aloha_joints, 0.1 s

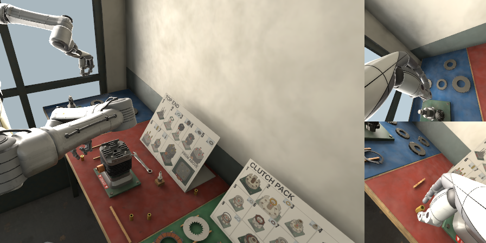R joints 88 -3 -99 100 -139 82 -63, 364 192 888, 0 0 -100, 96 29 0, 13, tips 15 30 134, 17 71 135, 6 47 80, -11 43 72. L joints 88 105 -84 122 -109 69 -107, 504 439 1169, 0 0 -100, -87 -50 0, 0, tips 19 -45 122, 20 -58 123, 7 -47 74, -11 -45 65. Torso joints 819. Base. Camera 155 -748 1757, 53 62 -58, 80 -59 11
[1.532, 1.825, -1.464, 2.126, -1.910, 1.211, -1.869, 0.00, 0.019, -0.045, 0.122, 0.020, -0.058, 0.123, 0.007, -0.047, 0.074, -0.011, -0.045, 0.065, 1.535, -0.053, -1.734, 1.752, -2.418, 1.424, -1.103, 0.12, 0.015, 0.030, 0.134, 0.017, 0.071, 0.135, 0.006, 0.047, 0.080, -0.011, 0.043, 0.072, 0.819, 0.000, 0.000, 0.000]

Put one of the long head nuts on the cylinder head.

[1.533, 1.825, -1.464, 2.126, -1.909, 1.212, -1.870, 0.00, 0.019, -0.046, 0.121, 0.020, -0.056, 0.122, 0.007, -0.047, 0.074, -0.010, -0.045, 0.066, 1.497, -0.049, -1.725, 1.748, -2.449, 1.439, -1.127, 0.12, 0.015, 0.030, 0.134, 0.016, 0.071, 0.135, 0.006, 0.047, 0.080, -0.011, 0.043, 0.072, 0.819, 0.000, 0.000, 0.000]
